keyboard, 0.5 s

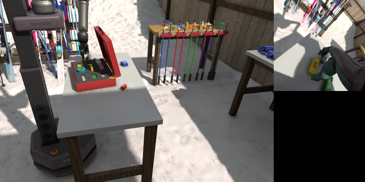R -441 639 1580, 0 100 0, -31 0 95, 79, tips 15 0 125, 24 94 126, 6 94 125, -10 40 66, -22 39 59. Base. Camera 1471, 1 52 85, 100 -3 0

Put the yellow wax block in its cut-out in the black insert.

> f27 s1
